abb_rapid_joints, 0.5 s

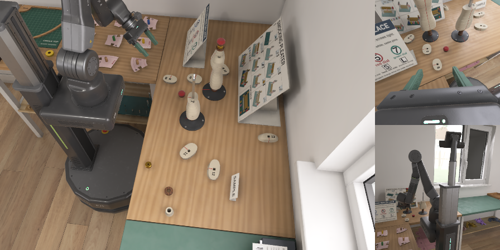R joints -81 34 131 -65 48 -21, 278 244 181, 65 -23 -73, -34 -94 0, 75. Torso joints 502. Base. Camera 541 -737 1096, -5 54 -84, 99 11 1
MoveAbsJ [-80.9,33.8,130.5,-64.6,48.2,-20.7], vmax, fine, tool0;
g_MoveTo 75.3;
Set_torso [502.4];
Set_base [0.0,0.0,0.0];

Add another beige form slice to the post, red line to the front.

MoveAbsJ [-57.9,43.6,132.3,-101.8,33.2,-7.1], vmax, fine, tool0;
g_MoveTo 68.3;
Set_base [0.1,-0.1,0.0];
